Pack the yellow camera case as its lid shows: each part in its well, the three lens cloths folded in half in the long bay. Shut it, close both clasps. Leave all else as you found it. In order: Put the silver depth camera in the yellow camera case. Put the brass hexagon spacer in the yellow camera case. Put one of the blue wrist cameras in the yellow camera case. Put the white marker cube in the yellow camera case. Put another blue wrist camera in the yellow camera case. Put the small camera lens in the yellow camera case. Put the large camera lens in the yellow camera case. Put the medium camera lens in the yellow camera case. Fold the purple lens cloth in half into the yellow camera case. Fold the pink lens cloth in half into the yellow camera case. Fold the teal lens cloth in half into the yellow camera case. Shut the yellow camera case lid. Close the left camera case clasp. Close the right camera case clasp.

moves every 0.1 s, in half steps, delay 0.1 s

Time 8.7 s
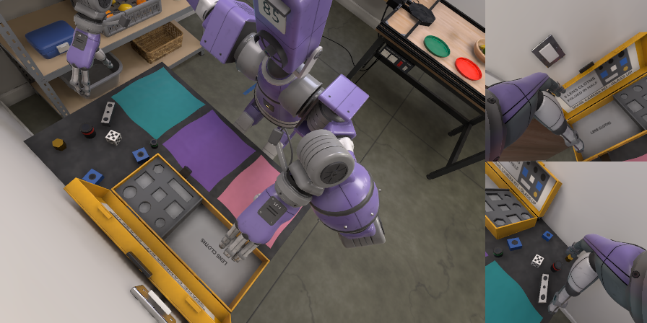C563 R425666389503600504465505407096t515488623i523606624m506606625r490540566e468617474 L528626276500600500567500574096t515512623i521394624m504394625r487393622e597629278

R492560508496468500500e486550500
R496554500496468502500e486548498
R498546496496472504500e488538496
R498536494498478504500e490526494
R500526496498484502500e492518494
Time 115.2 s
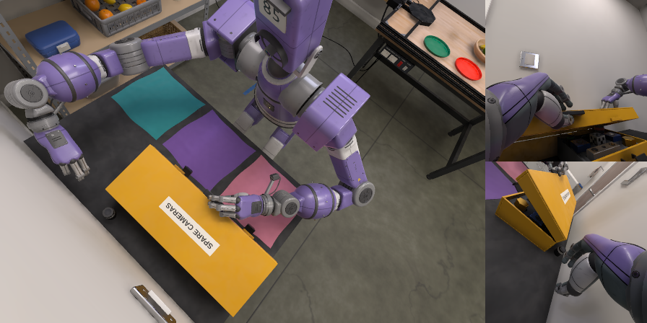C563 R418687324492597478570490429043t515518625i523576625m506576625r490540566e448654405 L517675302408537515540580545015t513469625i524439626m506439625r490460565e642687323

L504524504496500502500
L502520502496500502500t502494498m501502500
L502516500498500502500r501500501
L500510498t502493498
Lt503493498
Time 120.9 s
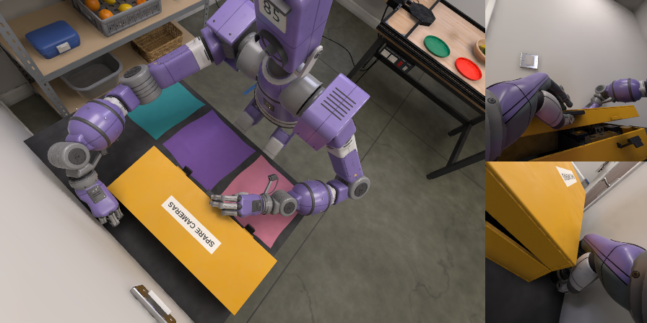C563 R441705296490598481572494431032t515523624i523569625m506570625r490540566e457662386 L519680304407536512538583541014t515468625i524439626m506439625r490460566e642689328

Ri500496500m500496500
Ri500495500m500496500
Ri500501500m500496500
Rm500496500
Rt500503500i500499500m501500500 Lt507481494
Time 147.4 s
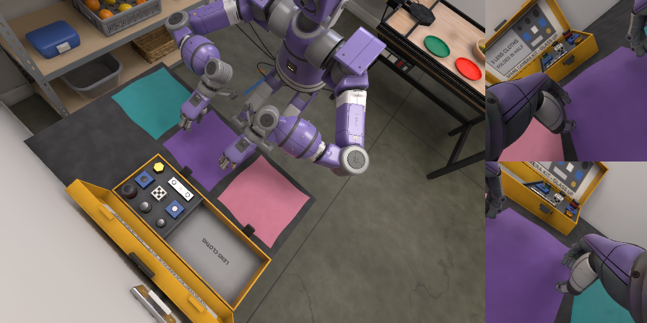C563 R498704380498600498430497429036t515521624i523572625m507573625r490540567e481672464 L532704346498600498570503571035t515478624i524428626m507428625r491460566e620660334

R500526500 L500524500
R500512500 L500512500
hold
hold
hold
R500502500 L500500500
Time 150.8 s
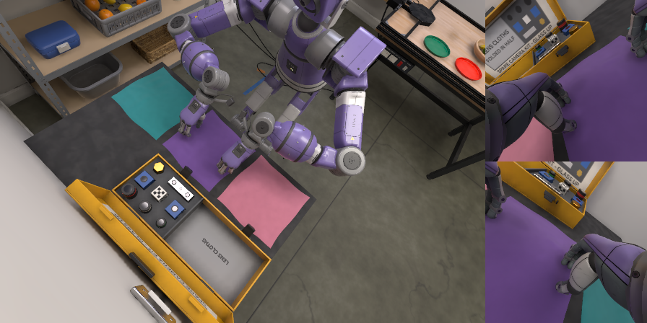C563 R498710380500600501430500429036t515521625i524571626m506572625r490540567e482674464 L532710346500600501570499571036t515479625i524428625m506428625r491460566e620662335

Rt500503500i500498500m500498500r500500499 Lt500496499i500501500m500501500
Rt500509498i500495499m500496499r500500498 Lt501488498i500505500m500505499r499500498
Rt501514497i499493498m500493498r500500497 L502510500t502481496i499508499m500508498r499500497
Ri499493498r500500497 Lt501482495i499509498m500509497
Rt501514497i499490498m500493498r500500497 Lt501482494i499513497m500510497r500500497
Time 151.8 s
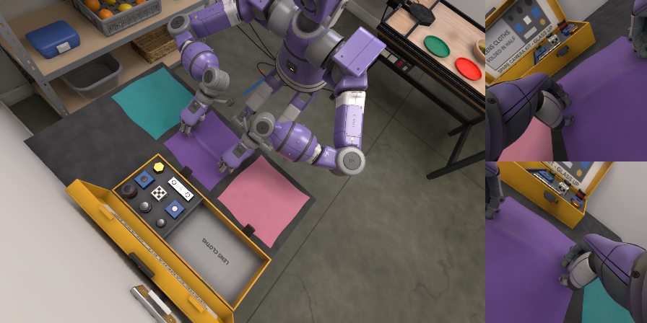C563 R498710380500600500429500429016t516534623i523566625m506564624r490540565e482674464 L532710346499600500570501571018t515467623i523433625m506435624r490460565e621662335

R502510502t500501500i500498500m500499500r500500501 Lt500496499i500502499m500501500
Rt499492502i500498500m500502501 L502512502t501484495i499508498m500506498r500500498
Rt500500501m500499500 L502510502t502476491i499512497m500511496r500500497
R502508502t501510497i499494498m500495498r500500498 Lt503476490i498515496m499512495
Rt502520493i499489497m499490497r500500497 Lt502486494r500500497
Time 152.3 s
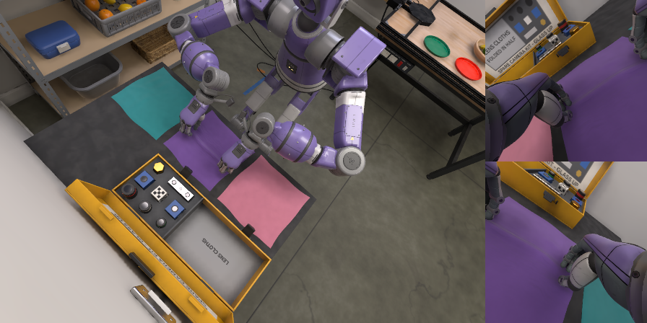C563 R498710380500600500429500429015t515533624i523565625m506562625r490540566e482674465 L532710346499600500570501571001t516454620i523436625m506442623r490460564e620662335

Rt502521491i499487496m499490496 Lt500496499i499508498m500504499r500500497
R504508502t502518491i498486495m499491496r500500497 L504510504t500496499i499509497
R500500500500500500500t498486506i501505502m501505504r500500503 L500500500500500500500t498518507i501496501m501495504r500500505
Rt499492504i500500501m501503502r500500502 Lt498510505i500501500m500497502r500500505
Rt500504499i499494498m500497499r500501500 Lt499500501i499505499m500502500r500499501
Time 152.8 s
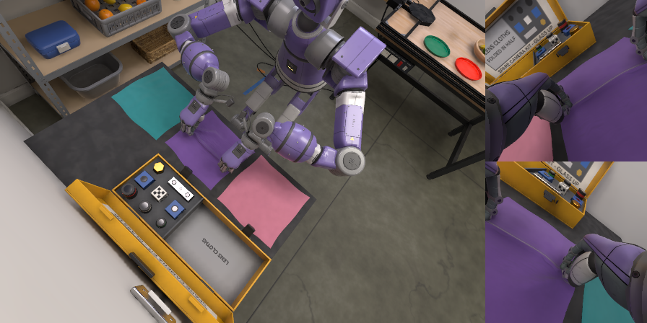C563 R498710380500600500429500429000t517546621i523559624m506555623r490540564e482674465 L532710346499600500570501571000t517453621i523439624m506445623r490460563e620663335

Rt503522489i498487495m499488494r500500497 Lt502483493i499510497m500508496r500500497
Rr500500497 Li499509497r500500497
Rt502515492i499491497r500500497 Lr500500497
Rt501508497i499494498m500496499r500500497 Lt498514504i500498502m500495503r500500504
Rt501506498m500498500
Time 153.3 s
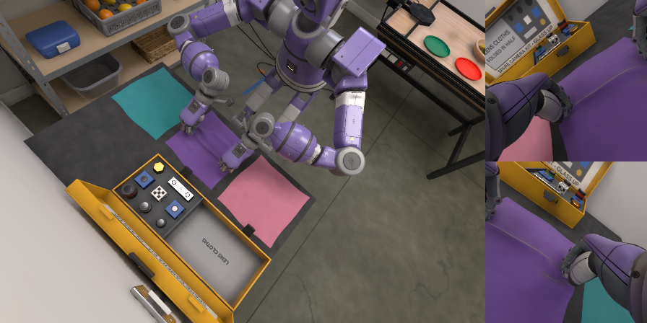C563 R498710380500600500429500429000t517550619i523556624m505550621r490541561e482674465 L532710346499600500570501571000t517451621i523443624m507446623r490459561e620663335

Rt500503499i499496499m500499500r500501497 Lm500495502
Ri499495499 Lt500506501i501497501
Rt500502499i500496499m500499500r500501498 Lt500504501m500497501
Rt500499501i500498500m501501501r500501498 Lt500504501
R500498500t499497501i500501500m501503501r500501499 L500500500t500510501i501492501m500493501
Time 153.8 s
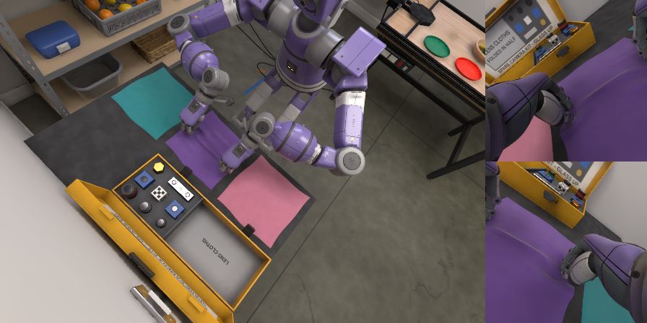C563 R498710380500600500429500429000t516548620i523556624m505551623r490542557e482674465 L532710346499600500570501571006t515463624i523442625m506442625r490460566e620662335

R500492500t499487503i500508501m501512502r500499503 L500494500t500517500i501485500m500486500
R500486500t498475504i501515501m500516502r500498508 L500488500t500524499i500478499m499479499
R500484500t498473503i500517501m500518502r500498508 L500484500t500515499i500487499m500486499
R500484500i500512500m500515501r500499506 L500482500t500505500i499495500m500495500
R500484500r500500503 L500484500t500498501i500502501
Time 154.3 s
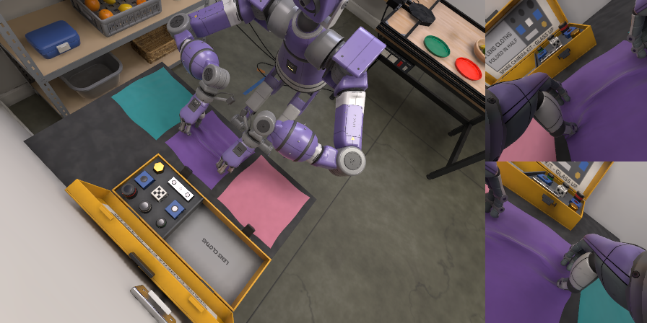C563 R498707380500600500429500429037t515521625i524574626m506571626r490540565e481673464 L532707346499600500570501571048t515485624i524422625m506422625r490460566e620661335

R500488500 L500488498m500502501
Lt500498500i500501500
Lm500501500
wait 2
Lt500501500i500499500
Lt500507502i500491502m500495501r500501505
Lt500518501i499483501m499485501r500500524
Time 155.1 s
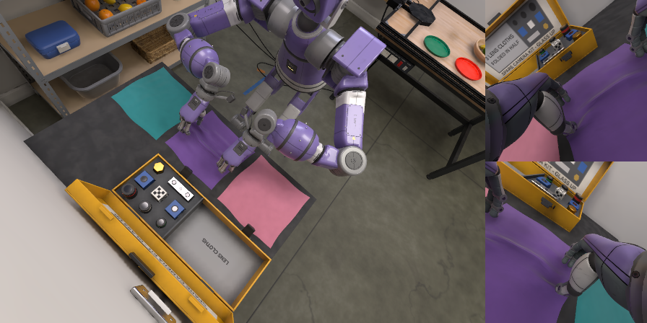C563 R498705380500600500429500429043t514518624i524576625m506576626r490540566e481673464 L532705346499600500570501571047t515484625i524421626m506423625r490460567e620661335

Lt500525499i498475499m498477501r498473550
Lt500523497i497482498m498477500r498446550
Li498489498m499483499r498436529
Li499496499
Lm500497499r500481498
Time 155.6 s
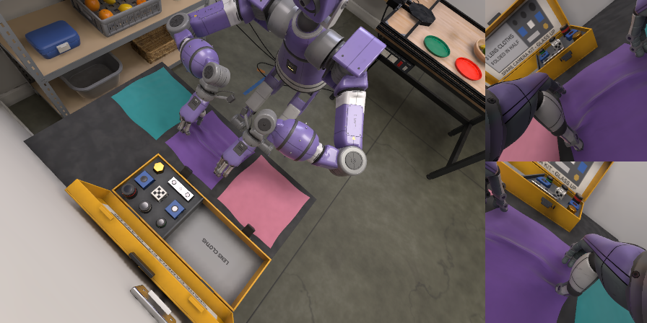C563 R498705380500600500429500429043t514518624i524576625m506576626r490540566e481673464 L532705346499600500570501571096t515512623i521396625m504394626r487399623e620661335

Li500498499r500494498
Ri500501501
Rt500495501i500507502m500503500r500499503
Rt500485501i499514502m499513501r500499519
Rt501477500i498523499m498522501r498521547
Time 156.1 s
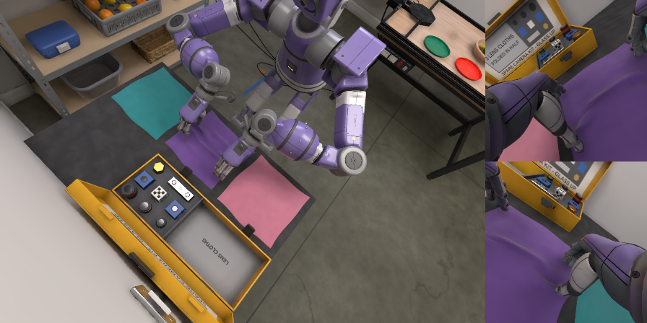C563 R498705380500600500429500429049t514515625i524580627m506578626r490539568e481673464 L532705346499600500570501571096t515512623i521394624m504394625r487393621e620661335

Rt501477498i498522497m498523500r496555552
Rt501484497i498515497m498518498r497561535
Rt500492498r500547509
Rr501518498
Rr501509498
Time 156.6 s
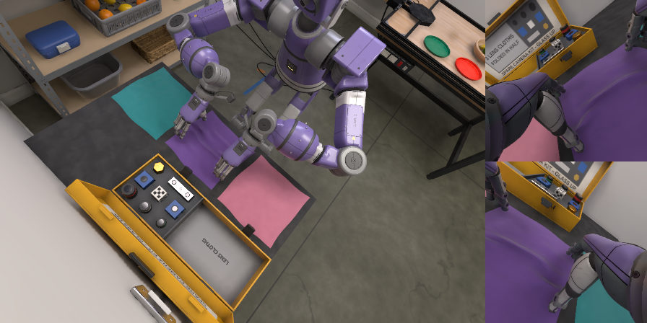C563 R498705380500600500429500429096t515488623i521606624m504606625r488603623e481673464 L532705346499600500570501571096t515512623i521394624m504394625r487393621e620661335

Rr500504499
hold
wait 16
R500502500t500502501i500498501m500497501r500498500 L500502502t500493502i500506502m500502500r500503500
R502504500t500504501i500496501m500494500r500495500 L502504504t500492502i500508502m500505500r500506500
R504508500t500505501i500496501 L502506504t500493501i500507501
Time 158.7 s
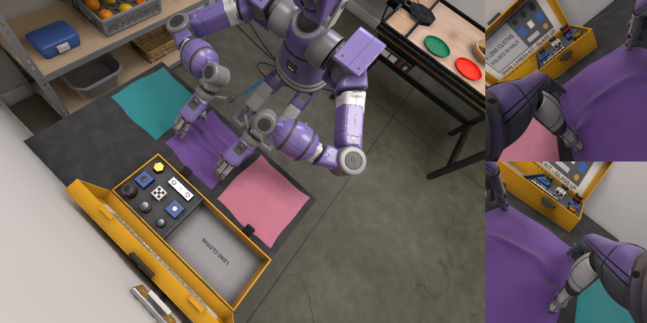C563 R498706380500600500429500429096t515489623i521603625m504603625r488604622e481673464 L532706346499600500570500571095t515508624i521399625m504396625r487397621e620661335

R506508500498500502500t500506501i500497500m500495500r500496500 L502508504498500500500m500505500r500505500
R506510502i500500499r500496500 L502510506t500498500m500501500
R506510502498500502500r500497500 L502510506t500491501i500505501m500503500
R504508500 L500508504t500501500i500499500
R504506500 L500506504498502502500i500499500
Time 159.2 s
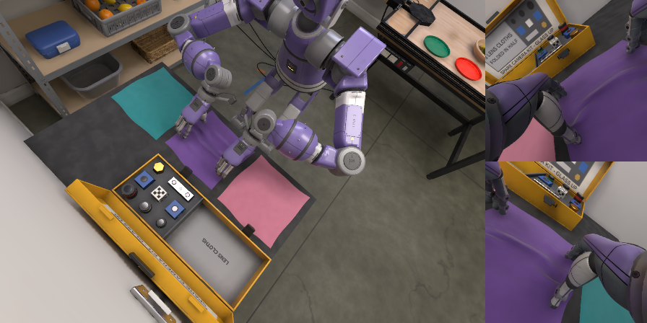C563 R499708380499600499429498429086t515496625i520595627m504598625r488599622e482674464 L532708347499600499570501571082t515500625i521405626m504401625r488401621e620662335

Lt500505499
Rt500504501m500497500 L502502500500500500500
Rt500499500i501507498m501500500 L500500500
Ri501504498
Rt500498499i500504498m500501500
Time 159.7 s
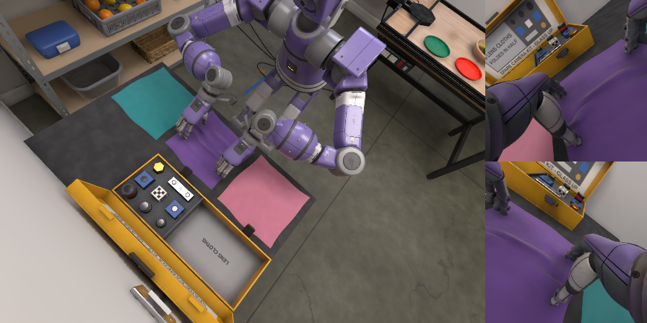C563 R499708380499600499429498429086t515496625i521596627m504598625r488599622e482675464 L532708347499600499570502571088t515505624i521402626m504402625r487401621e620663335

R500504500 L500504500
R500508500i500504498 L500508500
R500510500 L500510500
R500508500t500503500i500507498m500499500 L500508500
R500508500t500513502i500501500m500496500 L500508500
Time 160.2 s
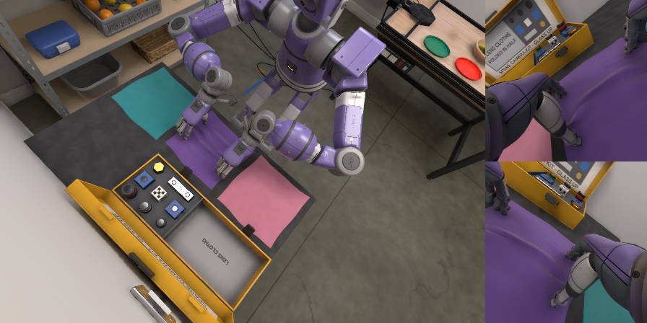C563 R499710380499600499429498429086t515496625i521595627m504598625r488599622e482675464 L532710347499600499570502571088t515505624i521402626m504402625r487401621e620663335

R500510500t500499500i500504498m500501500 L500510500
Rt500499500m500501500
hold
hold
Lt501499501
Ri501504498
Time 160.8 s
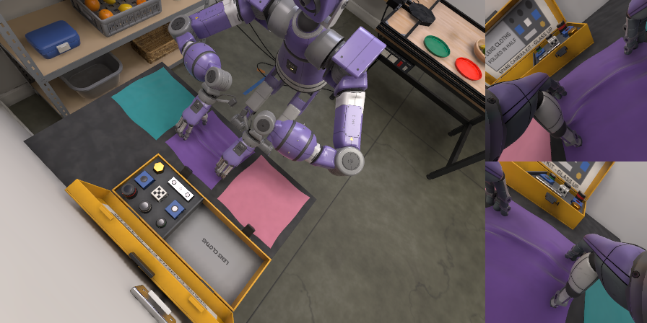C563 R499710380499600499429498429086t515496625i520596627m504598625r488599622e483675464 L532710347498600498570502571088t514505624i521402626m504402625r487401621e620664336

Rt500506501i501505499m500498500r500497500
Rt501512502i501501500m500496500
Rt501518502i500498501m500495500 Lt501499500m500499500
hold
Rt501515501r500499500
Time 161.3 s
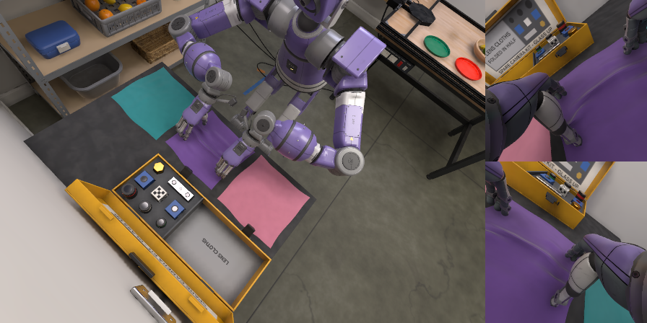C563 R500710380499600499429499429083t515498625i521597627m504595625r488596622e483675464 L532710347499600499570502571088t515504625i521402626m504402625r487401621e620664336

Rt501512501i500498500r500498500 Lt502499500
Rt501507500i500501500m500499500 Lm500500501
Rt501505500i500502500
R496508500500500500500 Lt501497500i500501500m500502501r500502500
Rt501511501i500498500m500497500r500499500 L500510498502500498500t501493501i500503500m500502500r500506500
Rt501516501i500496501m500496500 Lt501484502i500507501m500505500
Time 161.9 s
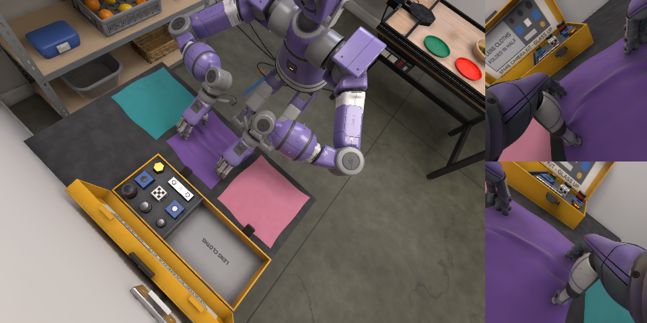C563 R500710380499600499430499429080t515500625i520596627m504594625r488594622e483675465 L532710347498600498571502571087t515505624i521403626m504402625r488403621e620664336

R498510500t501515501 Lt501477501i500511501m500508500r500505500
Rt501515500i500496500m500497500r500499500 Lt501478501
Rt501525499i500490501m500495500 Lt502468499i500513500m500511500
R496508498t502530497i500486500m500493499r500498500 L498510498t502469497i500514500m500509500r500503500
Rt502532496i500485500m500492499r500497500 Lt502473497m500508500r500504500
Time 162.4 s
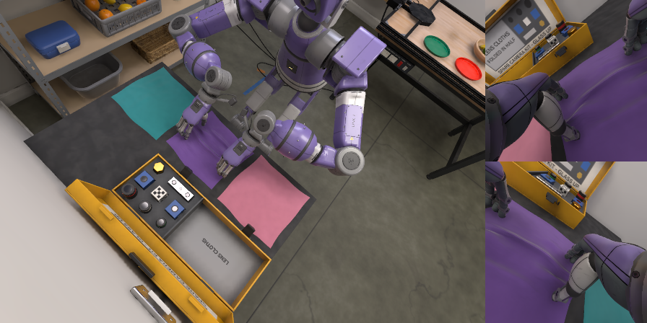C563 R500710380500600499430499429066t515508625i520590628m504588625r488593622e483675465 L533710348499600500571501571063t514491626i521415626m504411625r488409621e620663336

Rt502524495i500487498m500491499r500493500 L498510496t502481496i500510498m500508499r500508500
Ri500487497m500489499r500489500 Lt500492497i500512497m500513499r500512500
R504510504t499499500i500490498m500492500r500487500 Lt500499499i500510498r500513500
Rt499492502i500494499m500497501r500492500 Lt499505501i500506499m500505500r500507500
Rt498482503i500502499m500506501r500501500 Lt499515503i500494501m500496501r500498500
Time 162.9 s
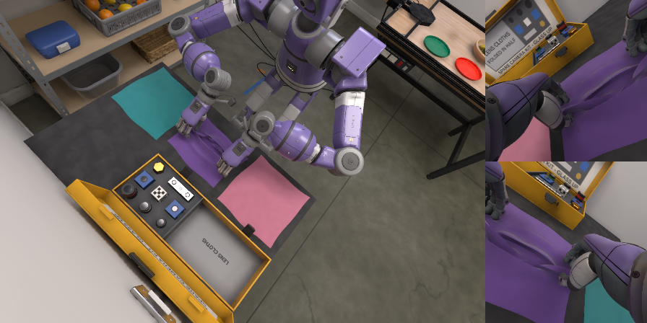C563 R499710379499600498429498429026t517536621i521579626m504574624r488579622e483675465 L532710347499600499570502571026t516467621i521428624m504424624r488423621e620664336

Rt499476503i500505500m500511501r500507500 Lt499522503i500487501m500491501r500491500
Rt499477502i500506500m500511501r500508500 Lt499521502i500486501m500490501r500490500
Rt499475501m500509500 Lt500522501i500488500m500490501r500494500
Rt499476500 Lt500521500i500495500m500493500
Rt499477500m500502500 Lt500521499i500499500
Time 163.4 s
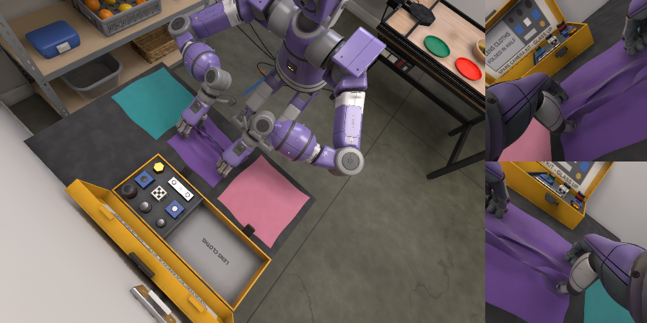C563 R499710379499600498429498429053t515518624i521586625m504586625r488586622e483675464 L532710347499600499570501571054t515483624i521413625m504415625r488414621e620663336

Rt500479499m500499500 Lt500519499i500501500
Rt500482499
Rt500487499m500501500r500499500 Lt500500501i500502500m500500501r500503500
Rt500506500i500496500m500499500r500495500 Lt501484500i500507500m500503500r500504500
R502510502t501522500i500490500m500495500 L502510502t501470498i500513500m500507500
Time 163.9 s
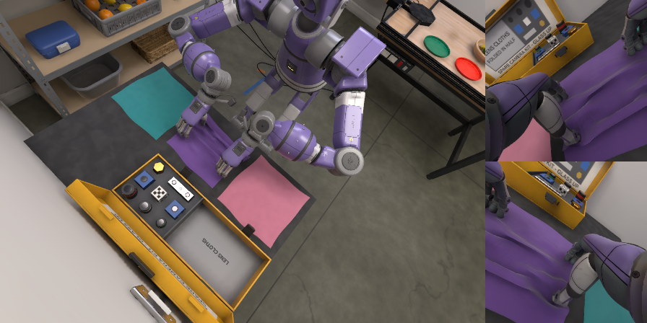C563 R499710380499600499430499429072t515500624i521586625m504587625r488586622e483675464 L532710347499600499570501571071t515499624i521414625m504412625r488415621e620664336

Rt502535497i500484499m500491499 L502510500t502463495i499517499m500511499
Rt502538495i500485498m500490499 Lt502469495m500511499r500503500
Rt503535494i500487498m500491499r500496500 Lt502483496i500512498m500511499r500509500
R494510498t502523496m500492500r500491500 Lt500500501m500508500r500513500
R498506500t500504500i500496500m500492500r500487500 L504510500t499506503i500507500r500511500
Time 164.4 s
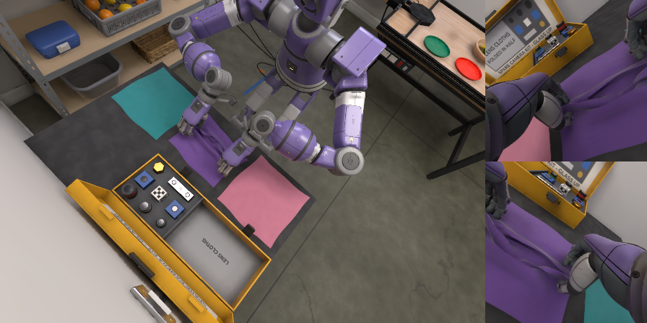C563 R500710380500600499430499429027t516531622i521568624m504577624r488581622e483675464 L532710347498600499571502571023t517463620i521426625m504424624r488421622e620664336

Rt499495503m500494501r500489500 Lt499507503i500506500r500507500
Rt499492503i500502501m500497501r499496500 Lt499507502i500503500m500500501r500501500
R502508504t499485503i500509502m500503501r499506500 L504512502t499512502i500497500m500494501r500493500
Rt499481502i500515502m500507501r500511500 Lt499517502i500493500m500491501r500488500
Rt499480502i500514501m500508501r500511500 Lt499518501i500492500m500490500r500489500
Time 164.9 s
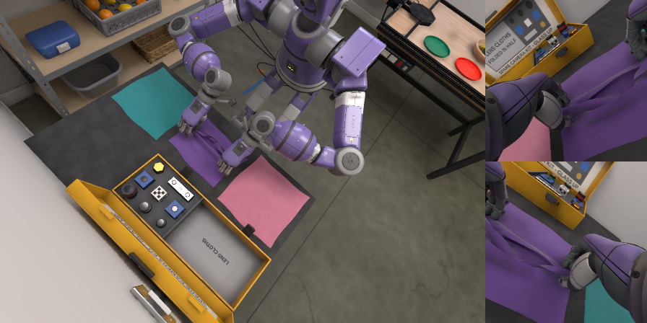C563 R499710380499600498430498429025t516531623i521569625m504573625r487572622e483675465 L532710347498600499570502571028t516470623i521427625m504428625r488428622e620664336

Rt499479501i501513500m500508500 L504510502t499521501i500491500m500491500
Rt500480500i501509499m500506500 Lt499521501i500492500m500493501
Rt500480500i501506499m500505500 Lt500520501m500495501
Rt500481500i500501500 Lt500519501i500496500
Rt500483501i500498501 Lt500518500i500501500
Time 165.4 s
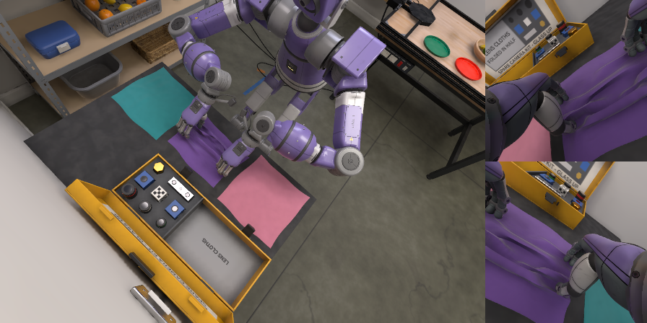C563 R499710380499600499429498429053t515515623i522584625m504582625r487581622e483675465 L532710347499600499570501571050t515483624i521417625m504419625r488419622e620664336

Rt500496501m500501500r500497500 Lt500517500i500503500
Rt500510500i499493500m500496500 L504510502t500516500
Rt501522497i499488498m500493499 Lt500503500m500500501r500503500
Rt501524496i499487498m500491499r500498500 Lt501488500i500505500m500503500r500504500
Rt501518497i500492499r500496500 Lt501477497i500510499m500506499
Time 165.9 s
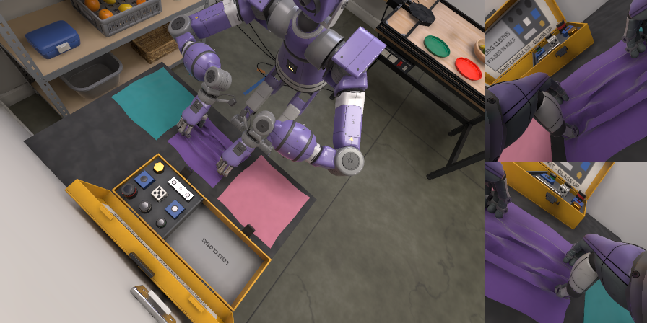C563 R500710380500600499430499429043t515518624i521574624m504579624r487578622e483675465 L532710347499600499570501571057t515490624i521419625m504417625r488421622e620664336

R496508498t501509499m500495500r500493500 Lt501476497i500511499m500508499
Rt500497502m500496501r500492500 Lt501480497i500506499m500508499r500502500
R500508500t499494502i500501501r500494500 Lt501490499i500503500m500506500r500506500
R500510502m500497501r500496500 Lt500501501m500506501r500508500
Rt499495502r500497500 Lt500504502i500499501
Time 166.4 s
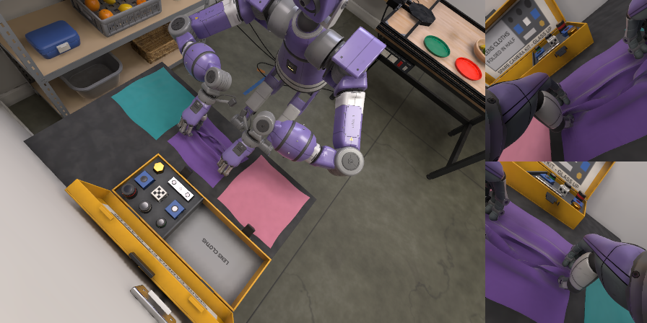C563 R499710379499600498430498429025t516531622i521569624m504572624r487569622e483675465 L532710347499600499571502571027t516469622i521431624m504423624r488427622e620664336

Rt499494502 L502510502t500504501i500499501r500505500
Rr500498500 Lt500504501m500505500
Rm500498500 L504512502r500502500
R502510504t499493501i500502500m500499500r500501500 Lt500505501i500499500m500503500r500499500
Rt499488502i500506501m500503501r500507500 Lt500509501i500495500m499500500r500493500
Rt499485502i500508501m500506501r500510500 L504510502t499513501i500492500m500497500r500489500
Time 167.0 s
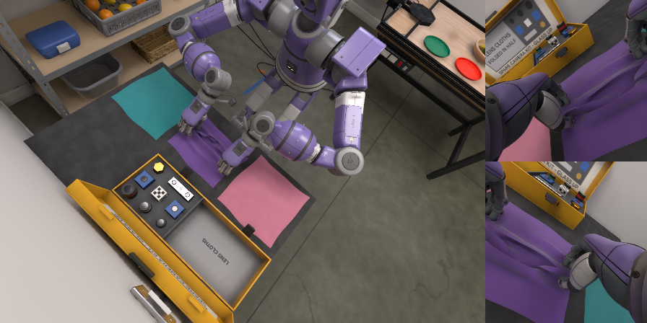C563 R499710379499600498430498429026t516530623i521571625m504572625r487568622e483675465 L532710347498600499571502571029t516471623i521429625m504425625r488431622e620664336

Rt499484501i500507500r500511500 Lt499514501i500492500r500490500
Rt499483501i501507500m500507500 Lt500514501i500494500m500497500
Rt499482501i501505500m499506500 Lt500514501i500496500r500498500
Rt499483501i500502500m499506500 Lt500515501i500497501m500497501
Rt499488502i500499501m500501501r500498500 Lt500513502i500499501m500499501r500502500
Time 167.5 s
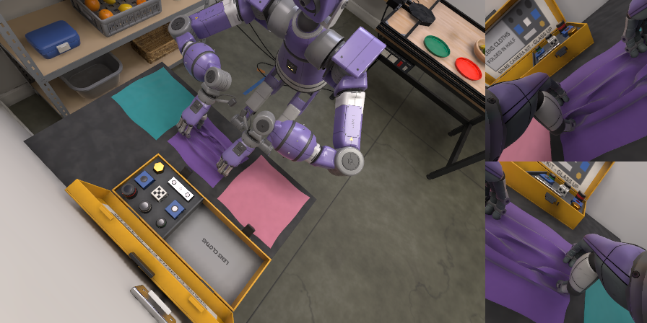C563 R499710380499600498429498429042t515522623i521579625m504579625r487579622e483675465 L532710347499600499571501571041t515479623i521422625m504423625r488421622e620664336

Rt499494501i500500501m500502500 Lt500509501i500498500m500498501r500501500
Rt500503501i500497500m500499500r500495500 Lt500498500i500502500m500500501r500506500
Rt500510499i500493499m500497500 Lt501492499i500504499m500501499
Rt501513498i500491499m500495500 Lt501488498i500507499m500503499r500504500
Rt501510498i500494499r500498500
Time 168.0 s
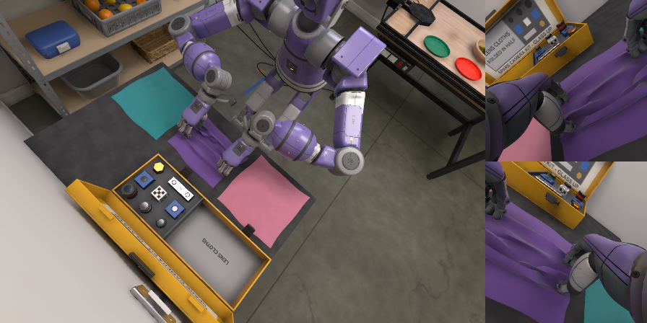C563 R500710380499600499430499429036t515525624i521573625m504578625r487574622e483675465 L532710348499600499571501571039t515479624i521425625m504423624r488427622e620664336

Rt501506499r500497500 Lt501491499i500503500m500503500r500501500
Rt500499501m500496500r500496500 Lt501494500i500500501
Rt499496501i500501500 Lt500499501m500501501r500502500
Rt499496501i500502500 Lt500500501r500502500
Rr500499500 Li500499500m500501500r500503500
Rt499495501 Lm500502500r500503500
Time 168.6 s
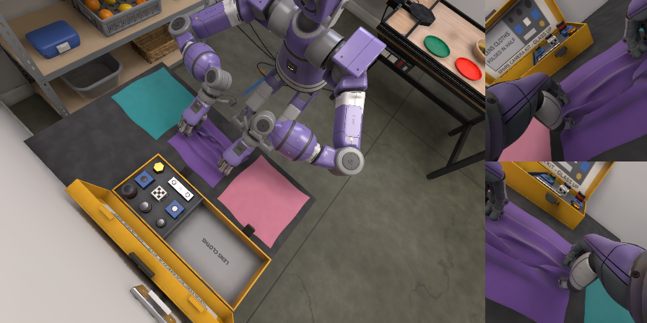C563 R499710380499600498430498429028t516531623i521572625m504576625r487570622e483675465 L532710347499600499571501571032t515474624i521429625m504426625r488430622e620664336

R500510502504500498500t499497501 L500508498502500498500t500498500i500501500
Rt500502500i500496500m500496500 Lt501494499i500503500m500503500
Rt500509498i500493499m500494499 L502508500502500498500t501488497i500506499m500505499
Rt501512497i500492499m500494499 L502508500i500506499r500501500
Rt501514496i499492499m500492499r500499500 Lt501490497i500507498m500506499
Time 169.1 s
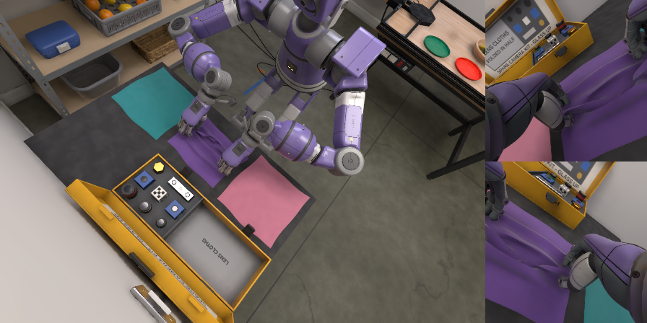C563 R499710379499600499430498429022t516535622i521567624m504575625r487569622e483675464 L532710347499600500571500571023t516467622i521430625m504428624r488432622e620664336

Rt502518492i499488497m500489498r500497500 Lt501484495i499513497m500507499r500502500
Rt501516493i499488496m500489498 L504510502t502481492i499516495m500508498
Rt501512494i500488496m501491498r500496500 Lt502484493i499514496m500507498r500503500
Rt501510496i500488496r500497500 Lt501488495i500510498m500508499r500503500
R502510504t501510496i500486496m500495499r500496500 Li500511497r500503500
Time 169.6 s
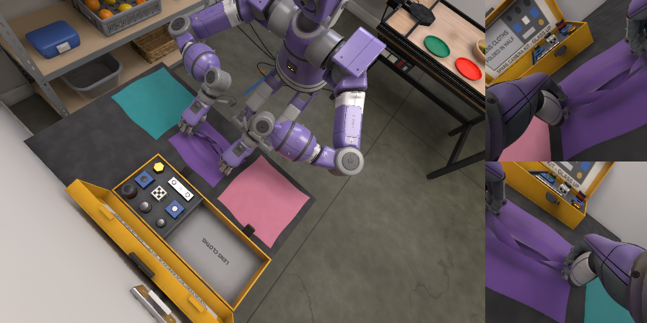C563 R499710379499600499430498429000t517549617i521563624m504563623r487565622e483675464 L532710347500600500571500571000t517453618i520439623m504437623r488435622e620664336

L502508500t501487494i500512496m500505499r500503500
Rt501511495i500485495m500495499r500497500 Lt501486494i500514496m500505499r500504500
R502510502t501512495i499484495m500494499 Lr500504500
Lt501486493i499515495
Rt501512494i499483495r500498500 Lt501484492i499516494m500505498r500503500
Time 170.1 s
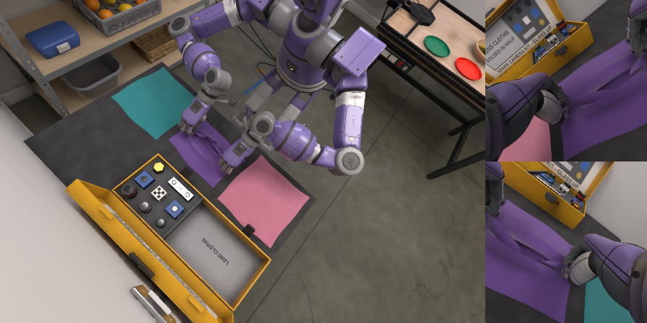C563 R499710380499600499430498429000t518550618i520563624m504562624r487561622e483675465 L532710347499600500570500571000t517452619i521439624m504441623r488440622e620664336

Rt501513493i500482494m501494498 Lm500506498
Rr500498500
Rt501514493m500493498
Rr500499500
R502510502i499482494 Lt501483492i499517494
Rr500499500
Rt501515492i500481493 Lr500501500
R500506502i500481493m501493497r500499500 L502504500m501506498
R502498502 L502498500t502483491i499518494
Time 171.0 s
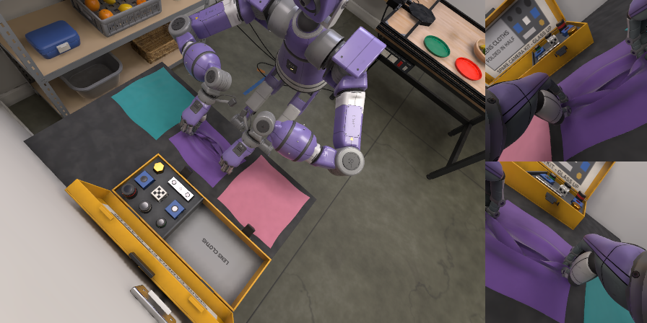C563 R499710380499600499430498429000t517550619i521563625m503560624r487558622e483675464 L532710347499600500571500571000t517452620i521439625m504442624r488443622e620664336

R502488502502500498500 L500488500r500501500
R500476502i499481493r500499500 L500478500t502482490m500506497r500501500
R500466500t501516492 L500466500t502481490i500519493m500506498r500502500
R500460498 L500460500
R500456498i499481493 L498456500m501506498
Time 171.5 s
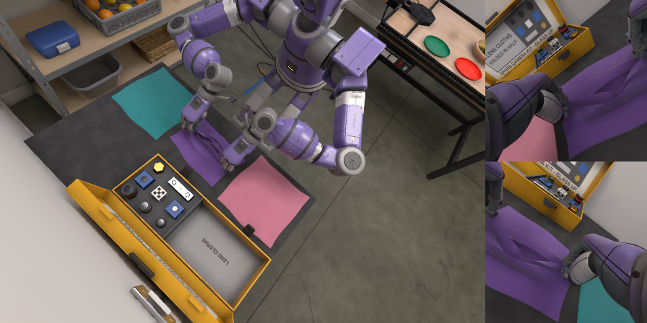C563 R499703380500600500430500429000t517550619i521562625m504559624r487557622e482673463 L532703347500600501571499571000t517452620i521440625m504444624r488445622e620661335

R498454500m500493497 L500456500t502480489m501506497
R500458500t501516491r500499500 L500458500
R500464500t501517491i499480492 L500464500
R500480500 L500478500
R500492500
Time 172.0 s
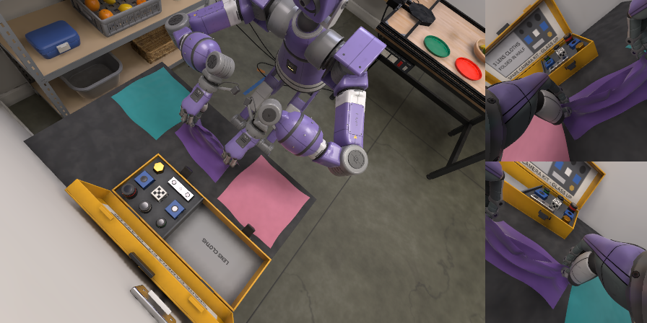C563 R499693380500600500430500429000t517550619i522562626m504559624r487556622e480670460 L532693347500600501571499571000t517452620i521441625m505444624r488446622e618657333

hold
hold
Rm501492497
hold
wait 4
R500492498 L500490500e496488498
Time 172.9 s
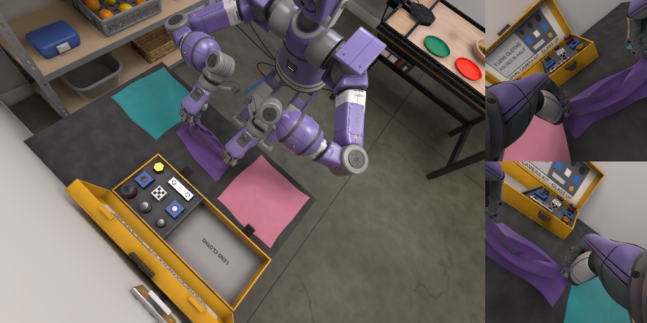C563 R499693380500600500430500429000t517550620i522562626m504559625r487556622e480669459 L532693347500600501571499571000t517452620i521441625m505444624r488446622e618657333

R498480498 L498480500500498500500
R496468496500498500500e492478492 L498468498
R496458496500496500500 L500458498498498500500
R496450496500496500500 L500448496498496500500
R496448496e488462484 L498446498
